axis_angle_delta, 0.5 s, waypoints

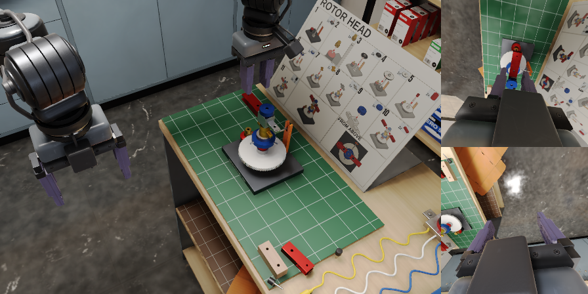R 313 -168 1127, 0 0 -100, 0 -100 0, 94. L 185 210 1074, 0 -1 -100, 1 100 -1, 33. Base. Camera 728 -167 1619, -58 31 -75, 48 88 0

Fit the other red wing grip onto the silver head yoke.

right position: 0.0 0.0 0.0
left position: 0.0 0.1 2.0; rotation: 0.93 0.35 0.07 0.7
base: 0.0 0.0 0.0
